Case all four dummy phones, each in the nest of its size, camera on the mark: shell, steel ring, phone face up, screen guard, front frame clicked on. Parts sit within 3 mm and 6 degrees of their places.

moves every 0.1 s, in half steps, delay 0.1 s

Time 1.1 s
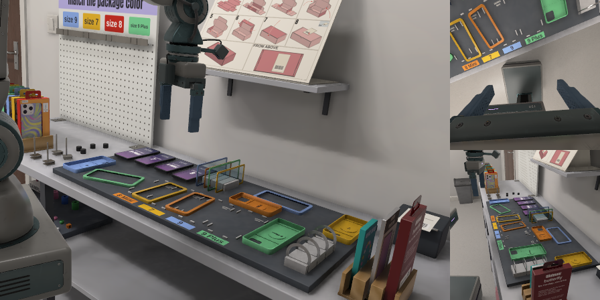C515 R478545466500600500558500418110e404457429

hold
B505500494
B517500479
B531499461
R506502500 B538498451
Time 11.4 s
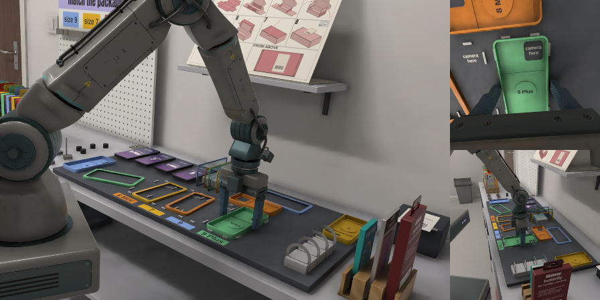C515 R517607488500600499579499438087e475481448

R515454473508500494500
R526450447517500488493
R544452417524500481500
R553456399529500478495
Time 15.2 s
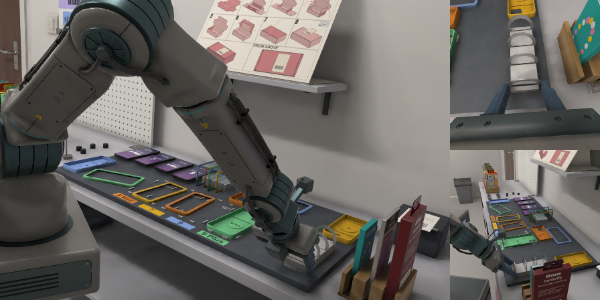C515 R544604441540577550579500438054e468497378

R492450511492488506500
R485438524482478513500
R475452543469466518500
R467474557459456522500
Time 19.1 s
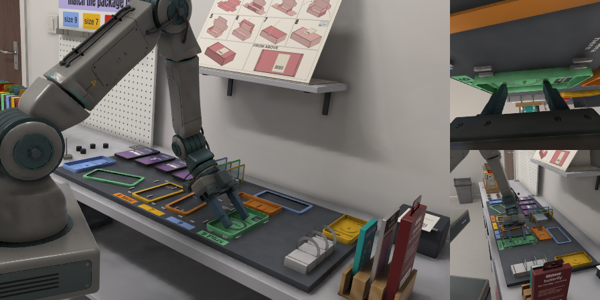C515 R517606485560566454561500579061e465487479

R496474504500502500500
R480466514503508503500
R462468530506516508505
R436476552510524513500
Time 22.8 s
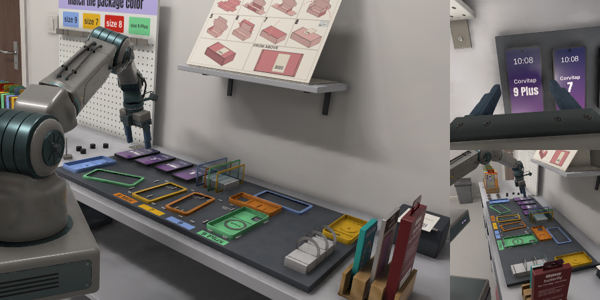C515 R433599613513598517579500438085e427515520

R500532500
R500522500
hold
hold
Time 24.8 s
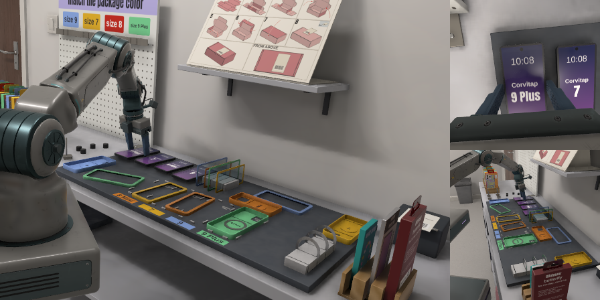C515 R433603613514598517579500438073e427515520

R517476450
R530482417
R535490392
R540496375
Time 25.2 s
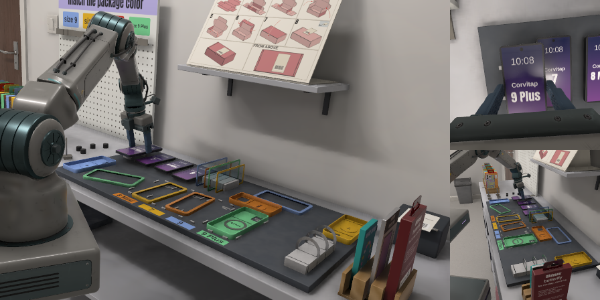C515 R438599598514597518579500439073e431500511

R540498372
R540500369
R540500369
R542500371e521442429
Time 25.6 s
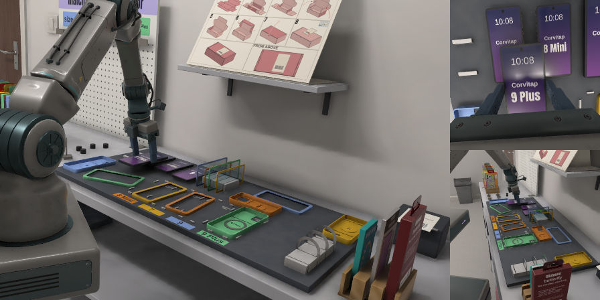C515 R446599572513598518579500438073e434484496

R543498372
R543498372
R544498370
R556500370
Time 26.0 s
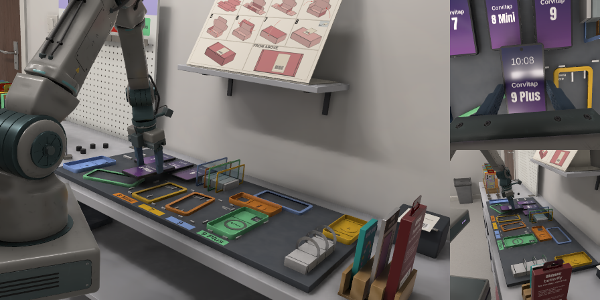C515 R455599547513598517579500439073e437474481

R571500371
R588500382
R601498398
R609500410
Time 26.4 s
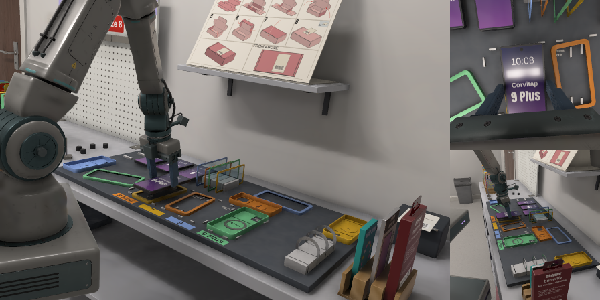C515 R471599523513598517579500439073e445469467

R610500417
R609500422
R610498423
R610498423
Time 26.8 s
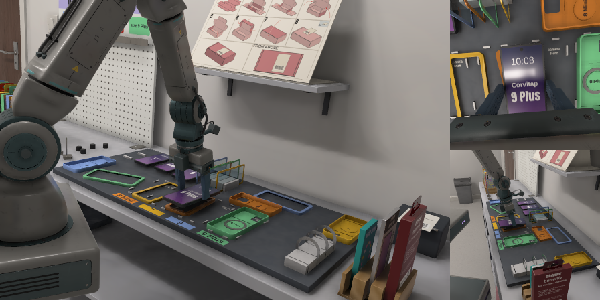C515 R493600507513598517579500439073e457471455

R610498423
R602500429
R588500438
R560498458
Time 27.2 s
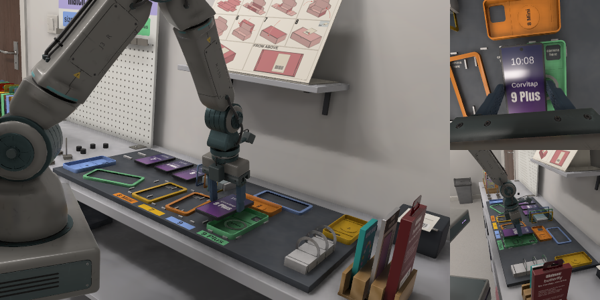C515 R514600492513598517579500438073e467474443

R532498475
R513498493
hold
R500500500
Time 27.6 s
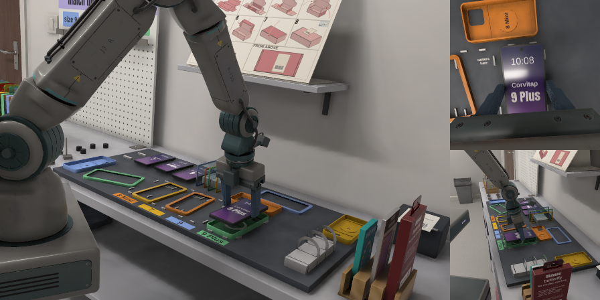C515 R518599489513598516579500438073e469475440

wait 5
R500500500
hold
hold
hold
R500502500
R500508500
R499518501
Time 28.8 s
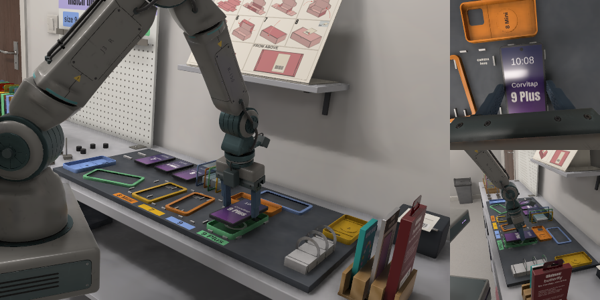C515 R518600489513598516579500438073e469476441

R499524501
R500520500
R501512499
hold
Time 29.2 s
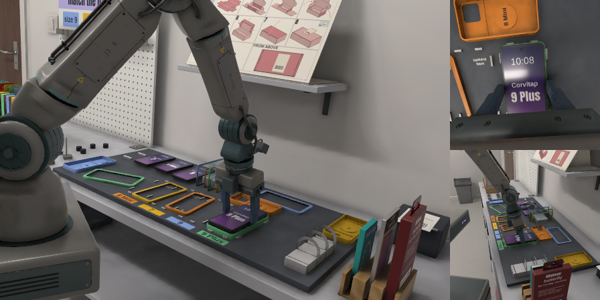C515 R518604489513598516579500438073e471478442

R500502500500500500510
R500500500500500500508
hold
hold
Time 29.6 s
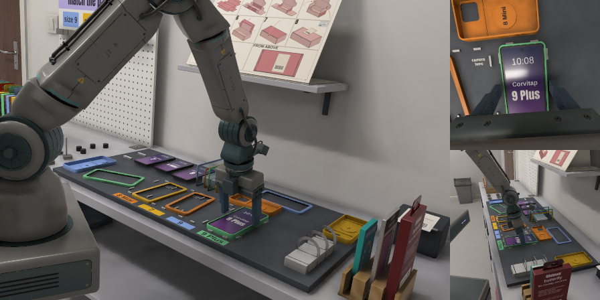C515 R518605489513598516579500438081e472478442

R499500499
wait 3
R499486501
R497470506e483488486
R486444526501500499500e467476491
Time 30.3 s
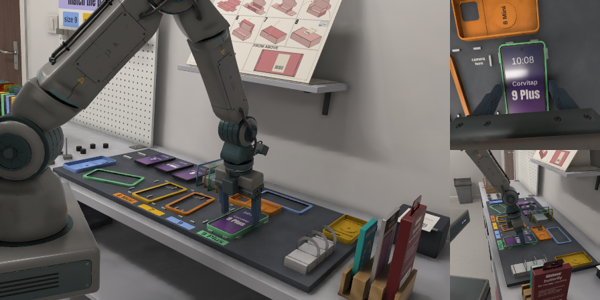C515 R518603489513598516579500438081e470477441

R473430549501500499490
R452434579501500499500
R441450601503500497483
R436462619
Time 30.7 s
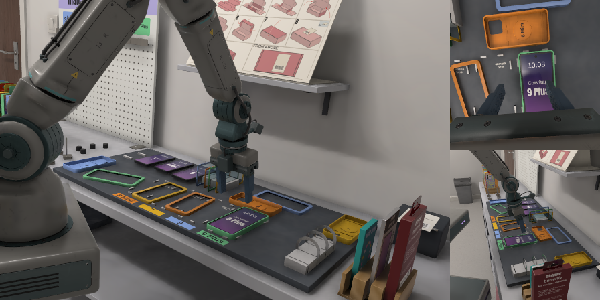C515 R509590503515597518579499438054e460471446

R441468627504500499483
R460480634504500499500
R483494642504500499483
R502508633503500497500
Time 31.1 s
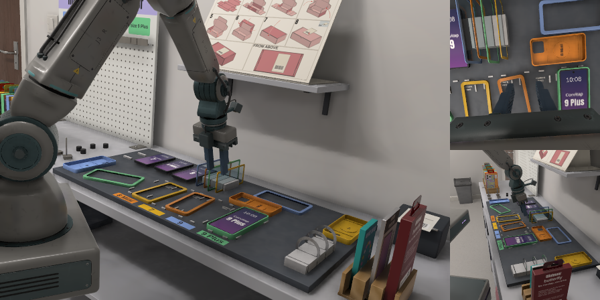C515 R501585526516597520579500438023e458473460

R513512616503500497494
R514510578503500497500
R511506544
R506502517
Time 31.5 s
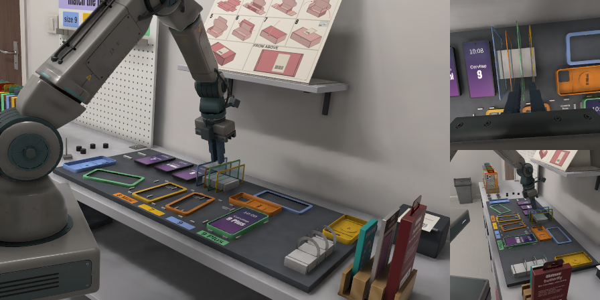C515 R503587548517596521579499438014e461480471

hold
hold
hold
hold
hold
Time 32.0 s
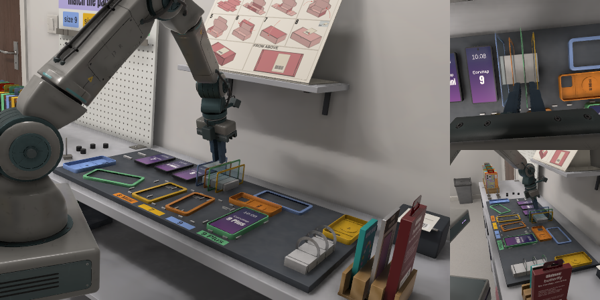C515 R503587548518596521579499438014e462480471

hold
R500500497
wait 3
R504504504
R507510510
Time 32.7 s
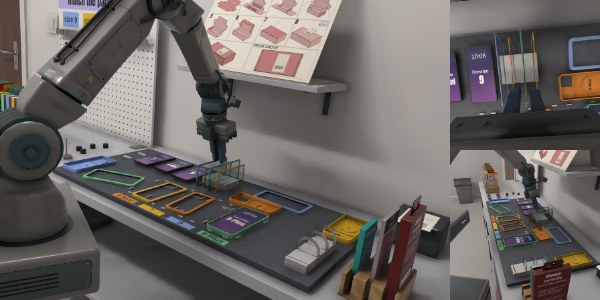C515 R504587548518596521579499438014e462480471

R513522518
R517528522e524530518
R516526521
R513518512
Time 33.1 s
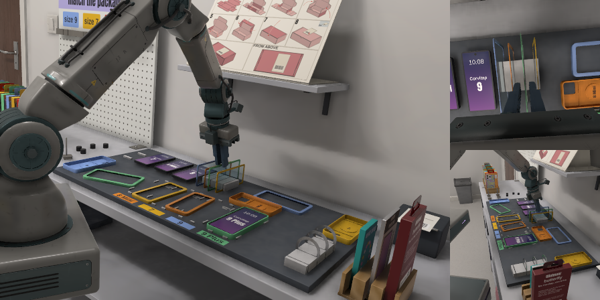C515 R507592552517596521579499438014e466485475

hold
R501502501
hold
R500500500500500500486
hold
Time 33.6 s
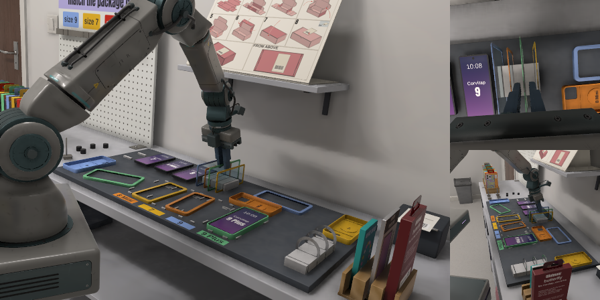C515 R507593553518596521579499438002e466486476

hold
hold
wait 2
R496488496
R491474489
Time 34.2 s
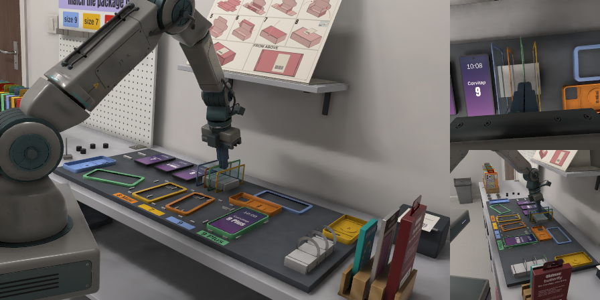C515 R507593553518596521579499438000e466486475

R475452468
R457442444
R436452419
R423474404
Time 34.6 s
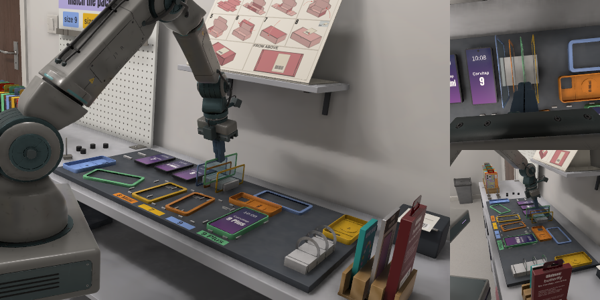C515 R501584545518596522579499438000e458475466

R420494395
R426500392497500497500
R451506389490500490500
R482510389481500479500
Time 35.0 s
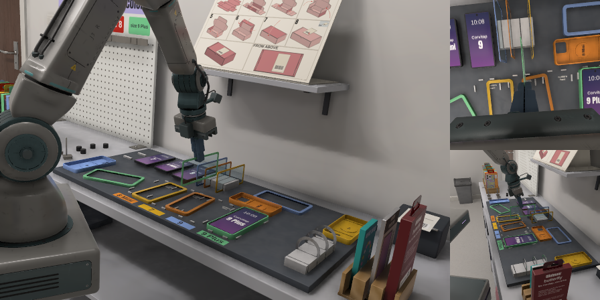C515 R485583521521596520579496438000e443465455

R531518396470500468500
R569520405461500457500
R599524415457500450500e511518555
R606522419458500446500
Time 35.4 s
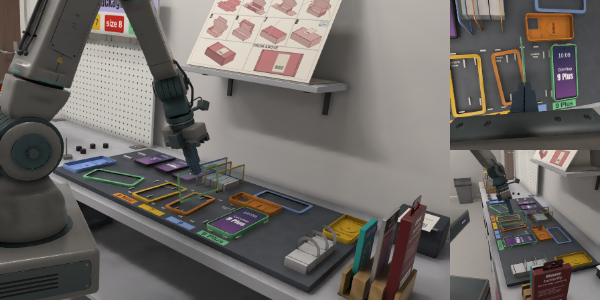C515 R493586504542591501574467442000e438465460

R601520427462500450500
R588516440468498455500
R562510459477498466500
R536506477487500479500
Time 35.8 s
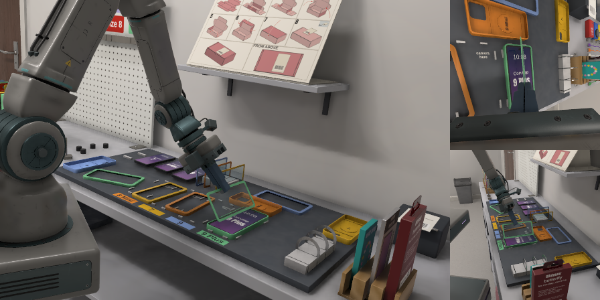C515 R512590490568571481559433455000e444471471

R515502493
R507500498499500496500
hold
hold
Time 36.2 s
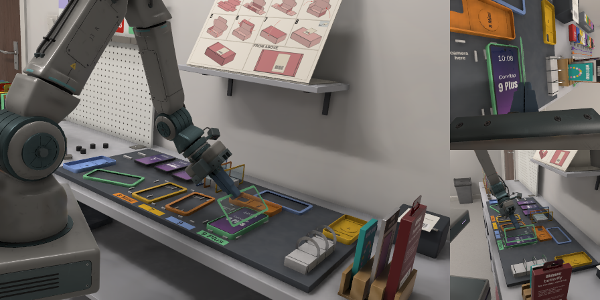C515 R515590488572566479554427457000e445472473

hold
R500504500
R500508500
R500516500
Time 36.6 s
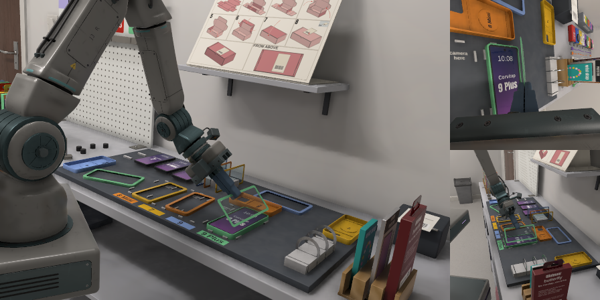C515 R515591488572566479554427457000e446473474

R500522500
R500520500
R500514500
hold
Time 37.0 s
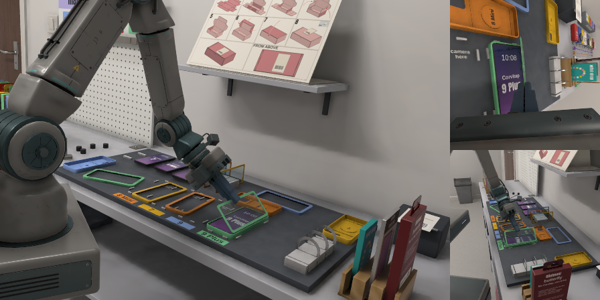C515 R515594488572566479554427457000e448475476

R500502500500500500540
R500500500500500500540
R500500500500500500525
hold
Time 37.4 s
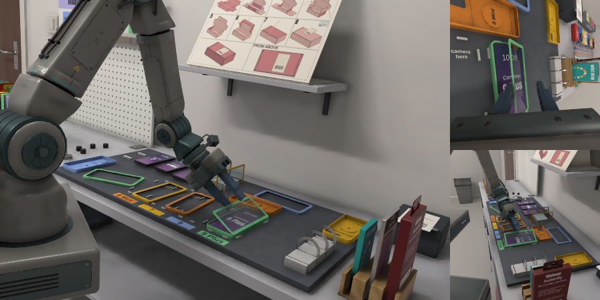C515 R515595488572566479554427457043e448475476

R500500500500500500533
hold
hold
hold
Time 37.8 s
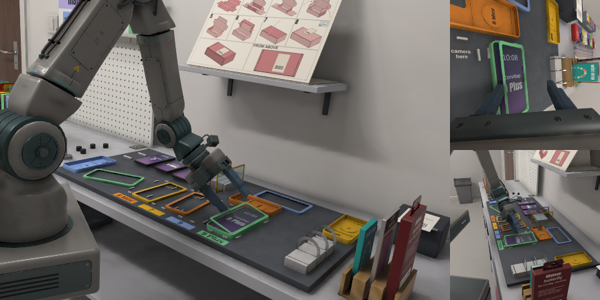C515 R515595488572566479554427457076e448475476

R501498499500500500519
hold
R500500500
hold
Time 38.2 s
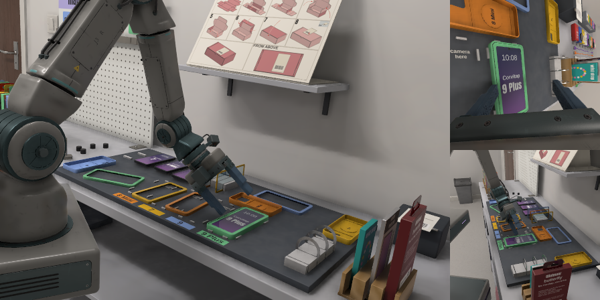C515 R515595488572566479554427457095e448475476

hold
hold
R496486501
R486474506500502503500
R465470519502510507500
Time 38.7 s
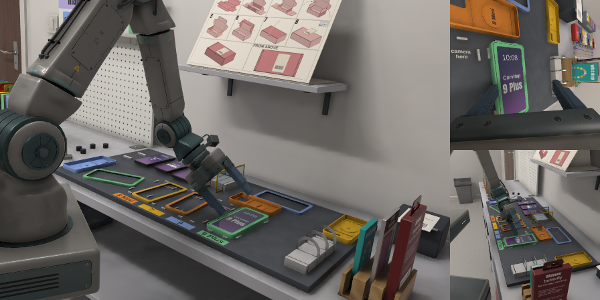C515 R514593489572566479554427457095e446474475

R443476536504522513500
R418492557509534520500
R398506571512542525500
R390516577515548528500
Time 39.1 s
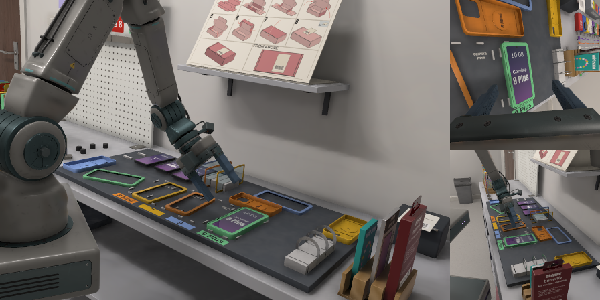C515 R501590497561574471553435445095e441472475

R387518580517550528500
R384518580522550526500
R384518580524550524500
R385518581524550521500
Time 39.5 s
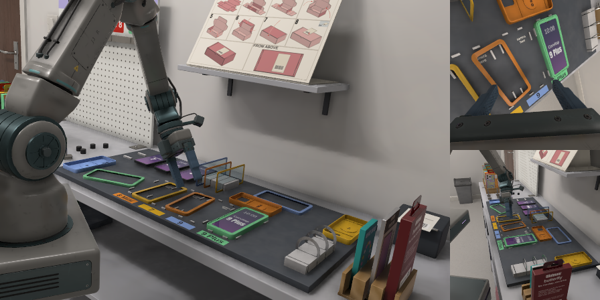C515 R479593513535587465541453422095e441475480

R387518580526552519500
R387518580529552516500e499510518
R385518578530550515500
R385518578531550514500
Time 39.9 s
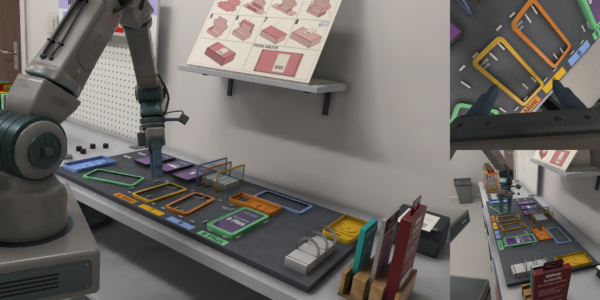C515 R456596529513596474515472405095e440477484

R387518580533550509500
R394516575531548505500
R406514565527542504500
R436510546520530502500
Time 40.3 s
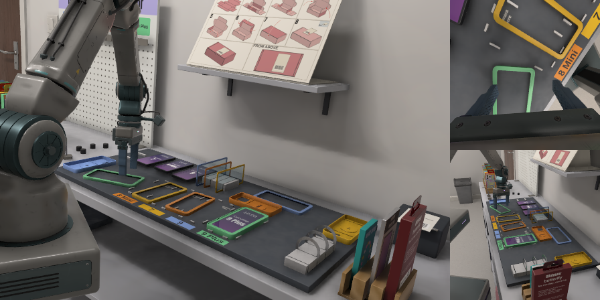C515 R433600544502600493484493402095e432477489

R464506526513516501500
R486502509
R497500503
R500500500500502500500
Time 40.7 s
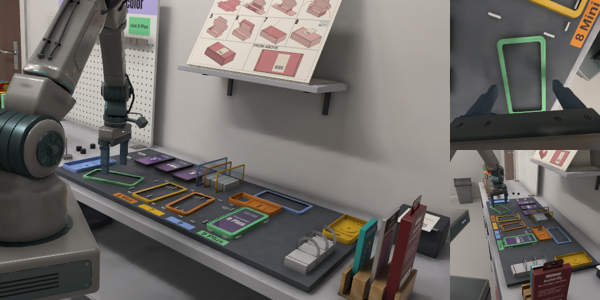C515 R426601549501600500473500404095e429477490

R500500500
R500500500500500500500
R500502500
R501508499
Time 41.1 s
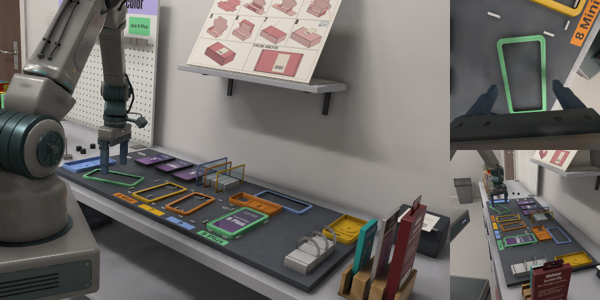C515 R426601549501600500473501404095e429477490

R501520499
R500532500
R500536500
R500528500
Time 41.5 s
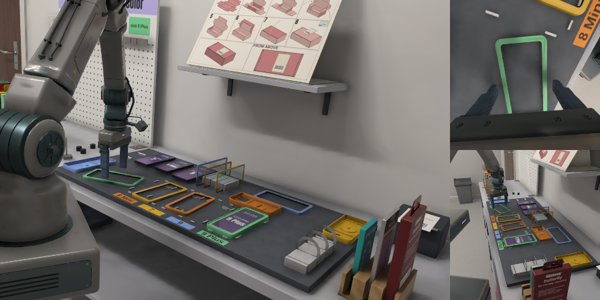C515 R426606549501600500473500404095e430480493

R501514499
R500504500
R500500500
R500500500500500500487
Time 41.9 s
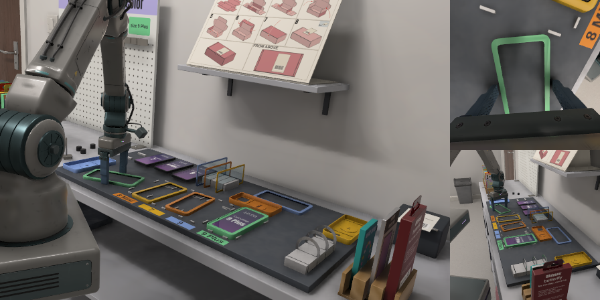C515 R427608549501600500473500404095e430481494

hold
hold
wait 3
R501488499
R504476496
